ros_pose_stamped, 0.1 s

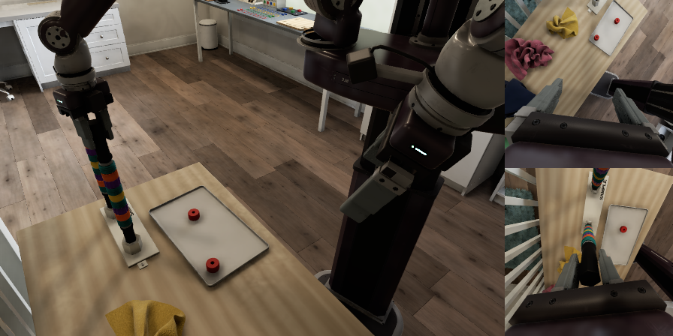R 472 -510 376, -1 2 -100, -100 -7 1, 37. L 421 59 502, -5 -40 -92, -98 -16 12, 94. Base. Camera 766 145 763, -64 -49 -60, -61 79 0
right_pose: {position: {x: 0.4717, y: -0.5102, z: 0.3756}, orientation: {x: -0.731, y: 0.682, z: 0.009, w: 0.002}}
right_gripper: {position: 0.0367}
left_pose: {position: {x: 0.4207, y: 0.0595, z: 0.5021}, orientation: {x: 0.753, y: -0.625, z: 0.111, w: 0.172}}
left_gripper: {position: 0.0940}
base: {forward: 0.0000, left: 0.0000, turn_left: 0.000}

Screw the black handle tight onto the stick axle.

right_pose: {position: {x: 0.4725, y: -0.5106, z: 0.3752}, orientation: {x: -0.736, y: 0.677, z: 0.010, w: 0.002}}
left_pose: {position: {x: 0.4209, y: 0.0593, z: 0.5020}, orientation: {x: 0.753, y: -0.625, z: 0.111, w: 0.172}}
